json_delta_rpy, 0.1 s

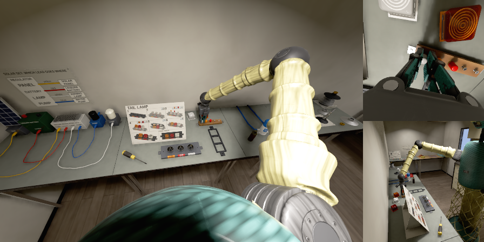R 741 -472 55, 0 0 -100, -24 -97 0, 13. Base. Head -22 46. Camera 126 -31 807, 64 -26 -72, -37 -93 0

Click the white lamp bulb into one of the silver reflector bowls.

{"arm": {"position": {"x": -7.3, "y": 7.9, "z": 12.3}, "grip": 0.00}}
